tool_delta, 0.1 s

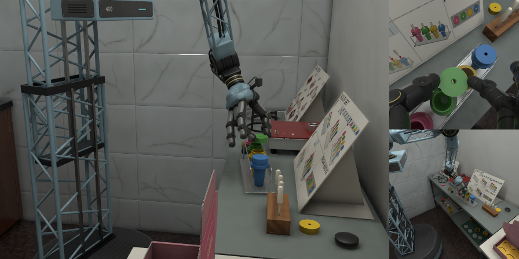R 208 379 1321, 38 78 -50, -78 -2 -62, 43, tips 0 -35 176, 30 97 176, 0 32 178, -30 98 175. Camera 527, 0 27 96, 100 0 0

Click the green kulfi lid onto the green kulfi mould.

R477485489500500500485t500505499i500500500m500491498r500500500
